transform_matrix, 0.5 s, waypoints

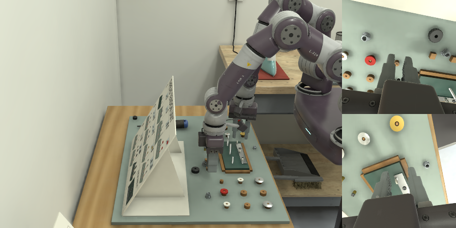R 342 -69 63, 1 0 -100, -98 19 -1, 32. L 468 158 77, 1 1 -100, 0 -100 -1, 17. Base. Camera 603 1220 781, -1 -90 -44, -100 0 0
right matrix: -0.189 -0.982 0.010 0.342 -0.982 0.189 -0.001 -0.069 -0.001 -0.010 -1.000 0.063; gripper: 0.032
left matrix: 1.000 0.003 0.005 0.468 0.003 -1.000 0.007 0.158 0.005 -0.007 -1.000 0.077; gripper: 0.017
base: 0.000 0.000 0.000

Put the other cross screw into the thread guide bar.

right matrix: 0.675 -0.737 0.004 0.329 -0.737 -0.675 0.001 -0.172 0.002 -0.003 -1.000 0.061
left matrix: 1.000 0.003 0.006 0.469 0.003 -1.000 0.006 0.054 0.006 -0.006 -1.000 0.068
